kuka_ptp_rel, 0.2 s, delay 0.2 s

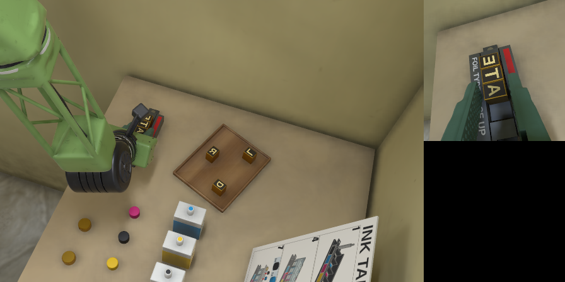R joints -2 45 121 98 48 18, 796 201 33, 24 74 -63, 95 -31 0, 31. Torso joints 583. Camera 845 -410 948, 9 54 -84, 100 -2 9

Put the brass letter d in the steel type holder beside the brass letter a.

PTP_REL {A1 0.27, A2 -1.56, A3 -3.80, A4 -8.16, A5 -5.73, A6 10.71}
GRIP(41.8)
